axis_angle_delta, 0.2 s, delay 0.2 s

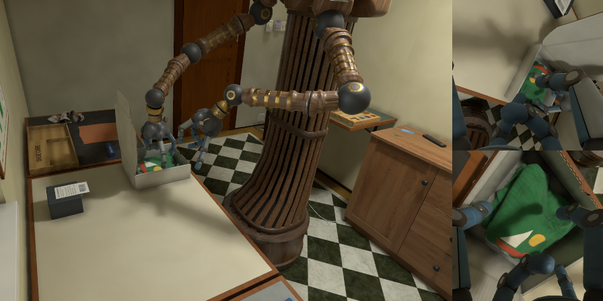R 764 -5 850, 0 0 -100, 0 100 0, 166, tips 0 -90 179, 78 0 180, 0 95 179, 26 0 113. L 698 198 1000, 50 -34 -80, 84 -3 54, 29, tips 0 32 177, 146 0 157, 0 -17 179, 26 0 113. Base. Camera 1173 1208 1568, -49 -74 -47, -86 51 9

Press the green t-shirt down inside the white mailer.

right position: 0.0 0.0 -3.3; rotation: 0.19 -0.98 -0.11 0.1; thumb: 0.0 0.0 0.0; index: -0.5 0.0 -0.1; middle: 0.0 0.0 -0.1; ring: 0.0 0.0 -0.1
left gripper: 3.0; thumb: 0.0 0.0 0.0; index: 0.0 0.0 0.0; middle: 0.0 0.0 0.0; ring: 0.0 0.0 -0.1
base: 0.0 0.0 0.0
